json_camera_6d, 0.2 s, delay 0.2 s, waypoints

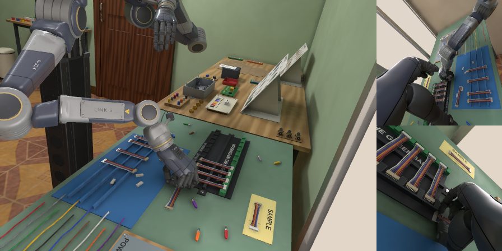R -23 178 761, -11 90 42, 93 24 -29, 3, tips 9 34 107, 18 59 108, 7 45 63, -11 43 56, -22 42 51. L -103 -267 907, -11 98 20, -9 -20 97, 96, tips 15 12 123, 21 -106 124, 4 -106 125, -13 -107 122, -28 -104 102. Base. Camera 490, 12 -89 -44
{"right": {"position": [-0.023, 0.178, 0.761], "rotation": [0.361, -0.362, 0.860, 0.926, 0.245, -0.286], "gripper": 0.003, "thumb": [0.009, 0.034, 0.107], "index": [0.018, 0.059, 0.108], "middle": [0.007, 0.045, 0.063], "ring": [-0.011, 0.043, 0.056], "little": [-0.022, 0.042, 0.051]}, "left": {"position": [-0.103, -0.267, 0.907], "rotation": [-0.990, -0.086, -0.109, -0.089, -0.205, 0.975], "gripper": 0.096, "thumb": [0.015, 0.012, 0.123], "index": [0.021, -0.106, 0.124], "middle": [0.004, -0.106, 0.125], "ring": [-0.013, -0.107, 0.122], "little": [-0.028, -0.104, 0.102]}, "base": [0.000, 0.000, 0.000]}

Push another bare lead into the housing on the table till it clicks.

{"right": {"position": [-0.022, 0.174, 0.773], "rotation": [0.348, -0.372, 0.861, 0.931, 0.244, -0.271], "gripper": 0.000, "thumb": [0.020, 0.054, 0.094], "index": [0.022, 0.040, 0.095], "middle": [0.007, 0.045, 0.063], "ring": [-0.011, 0.043, 0.056], "little": [-0.022, 0.041, 0.051]}, "left": {"position": [-0.102, -0.267, 0.908], "rotation": [-0.991, -0.089, -0.102, -0.082, -0.202, 0.976], "gripper": 0.096, "thumb": [0.015, 0.012, 0.123], "index": [0.021, -0.106, 0.124], "middle": [0.004, -0.106, 0.125], "ring": [-0.013, -0.107, 0.122], "little": [-0.028, -0.104, 0.102]}, "base": [0.000, 0.000, 0.000]}
